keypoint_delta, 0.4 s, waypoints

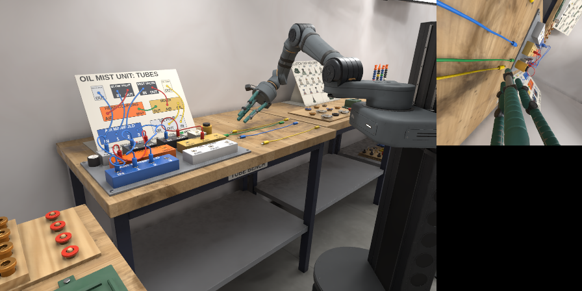R 106 301 1242, -64 53 -56, 42 -37 -83, 28. Base. Camera 1184, 0 33 94, 100 0 0

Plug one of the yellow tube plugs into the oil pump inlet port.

R513523506493496506485489506 B500500500
